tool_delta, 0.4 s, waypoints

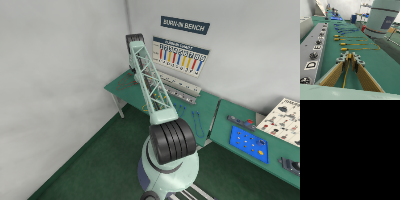R -7 820 791, 53 46 -71, -80 0 -60, 12. Base. Camera 1648, 0 78 63, 100 0 0

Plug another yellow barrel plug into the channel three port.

R587455418504467497488 B500500500
